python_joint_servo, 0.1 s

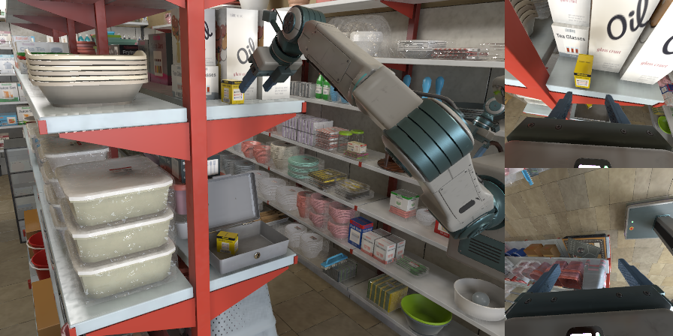R joints 11 113 122 125 -64 120, 443 -390 1312, 28 33 -90, -96 11 -26, 110. L joints 30 126 97 -59 66 10, 445 561 1601, 77 5 -63, 7 -100 0, 62. Torso joints 844. Camera -362 1070 1682, 81 -51 -29, -53 -85 2
right.servo_j([0.193, 1.975, 2.123, 2.189, -1.114, 2.092])
right.gripper.move(0.110)
left.servo_j([0.532, 2.204, 1.696, -1.038, 1.151, 0.178])
left.gripper.move(0.062)
torso.move(0.844)

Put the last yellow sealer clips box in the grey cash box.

right.servo_j([0.195, 1.974, 2.124, 2.189, -1.116, 2.093])
left.servo_j([0.517, 2.221, 1.663, -1.000, 1.142, 0.131])
